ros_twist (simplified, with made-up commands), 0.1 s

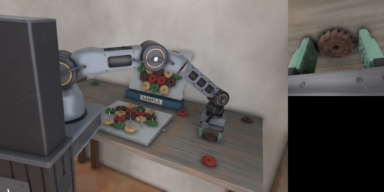R 310 -552 16, 0 -1 -100, 25 97 -1, 68. Base. Camera -575 -404 524, 91 17 -37, 20 -98 6

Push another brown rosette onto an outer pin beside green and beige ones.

twist: {linear: {x: 0.000, y: 0.000, z: 0.000}, angular: {x: 0.00, y: 0.00, z: 0.00}}
gripper: {position: 0.028}
cmd_vel: {linear: {x: 0.000, y: 0.000}, angular: {z: 0.00}}
